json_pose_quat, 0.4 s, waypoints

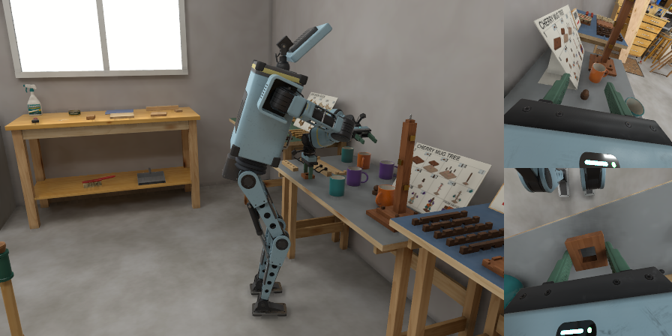R 232 79 34, -1 0 -100, -19 98 0, 59. L 533 -3 246, 24 -92 -31, -97 -25 1, 66. Base. Camera -200 -1937 706, 5 95 -29, 100 -6 0
{"right": {"position": [0.232, 0.079, 0.034], "rotation": [0.003, 0.094, -0.996, -0.001], "gripper": 0.059}, "left": {"position": [0.533, -0.003, 0.246], "rotation": [0.362, 0.642, -0.492, 0.464], "gripper": 0.066}, "base": [0.000, 0.000, 0.000]}

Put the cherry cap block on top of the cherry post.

{"right": {"position": [0.292, -0.032, 0.138], "rotation": [0.002, 0.088, -0.996, -0.003], "gripper": 0.049}, "left": {"position": [0.533, -0.004, 0.246]}}
